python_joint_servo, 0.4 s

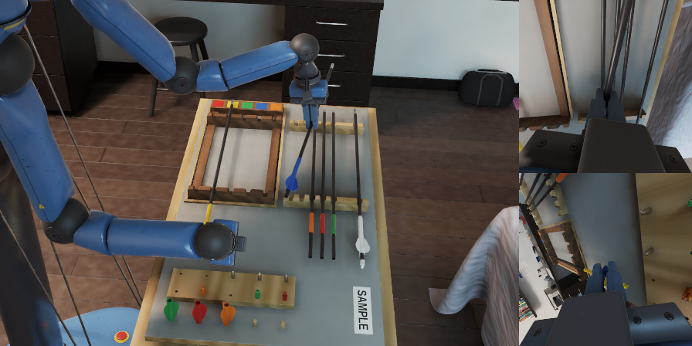R joints 9 4 95 47 -99 3, 477 -114 122, 8 72 -69, -3 -69 -73, 9. L joints 12 33 74 3 -100 70, 645 323 174, 15 -2 -99, 98 -16 15, 8. Torso joints 793. Base. Camera 626 -1285 1229, -6 79 -61, 100 9 1
right.servo_j([0.157, 0.076, 1.665, 0.826, -1.722, 0.047])
right.gripper.move(0.009)
left.servo_j([0.210, 0.581, 1.298, 0.056, -1.737, 1.216])
left.gripper.move(0.008)
torso.move(0.793)
base.move(0.000, 0.000, 0.000)

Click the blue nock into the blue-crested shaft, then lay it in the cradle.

right.servo_j([0.166, 0.185, 1.421, 1.121, -1.625, -0.018])
right.gripper.move(0.000)
left.gripper.move(0.000)
